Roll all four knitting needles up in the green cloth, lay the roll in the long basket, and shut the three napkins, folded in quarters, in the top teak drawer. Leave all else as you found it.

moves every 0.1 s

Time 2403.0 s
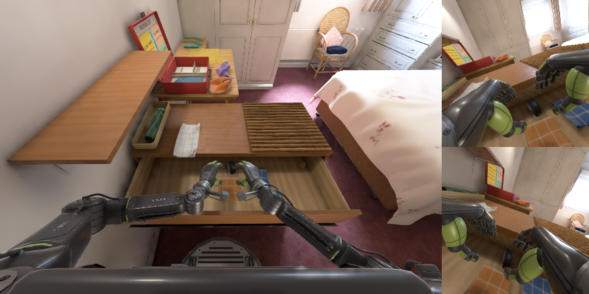C550 R523653336461584537501460592052t515513624i521580625m504580625r487580621l473583609e596619243 L502653336539584537499541409052t515487625i521420625m504420625r487420622l473417609e409608278 E500550

Le506524466
Le509523466
Le512522466
Le514520466
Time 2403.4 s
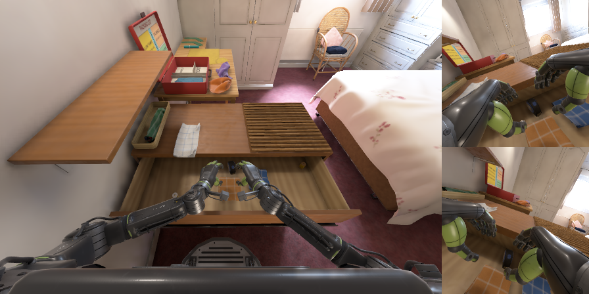C550 R523653336461584537501460592052t515513624i521580625m504580625r487580621l473583609e597619243 L502653336539584537499540409052t515487625i521420625m504420625r487420622l473417609e413618264 E500550

Le518519465
Le521518466
Le523516467
Le526513468
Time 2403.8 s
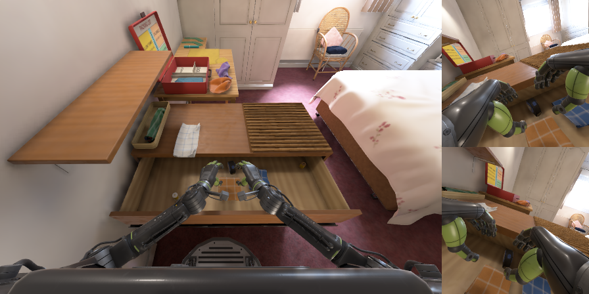C550 R522653336461584537501460592052t515513624i521580625m504580625r487580621l473583609e596619243 L502653336539584537499540409052t515487625i521420625m504420625r487420622l473417609e422625249 E500550

Le528511469
L499500500e529509471
Le531507473
Le532505475
